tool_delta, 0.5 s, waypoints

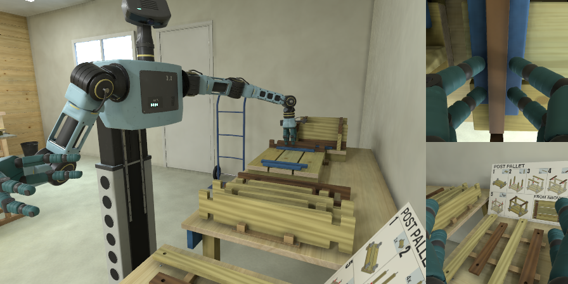R -285 157 431, 100 7 -2, -3 12 -99, 112, tips 19 -66 131, 19 66 131, -19 66 131, -19 -66 131. L 422 292 1377, 9 100 -2, -45 2 -89, 23, tips 19 19 130, 19 -19 131, -19 -19 131, -19 19 131. Base. Camera 399, 0 20 98, 100 1 0

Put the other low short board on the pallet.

R500500500500500500500 L532543450500517500502t500501501i500500500m500500500r500500500 B500500500
